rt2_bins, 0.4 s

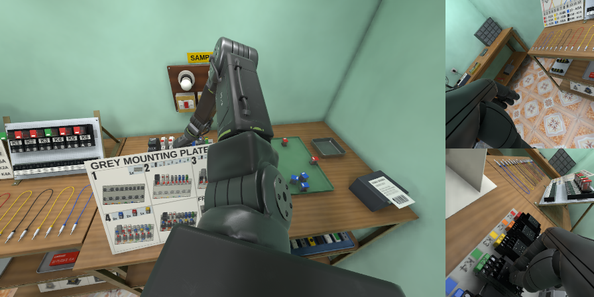R 379 -546 856, 0 0 -100, 93 38 0, 0, tips 10 33 104, 16 41 105, 6 37 59, -8 34 52, -18 33 47. L 507 257 1161, 0 0 -100, -100 0 0, 81, tips 13 10 103, 18 -89 104, 3 -90 105, -11 -90 102, -24 -88 86. Base. Head -75 43. Camera 74 -81 1404, 19 -71 -68, -97 -26 0

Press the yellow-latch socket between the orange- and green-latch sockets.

0 127 129 122 128 128 128 255 128 134 127 128 122 126 128 128 127 128 128 126 128 128 126 128 129 128 128 128 128 0 128 128 128 128 128 128 128 128 128 128 128 128 128 128 128 128 128 128 128 128
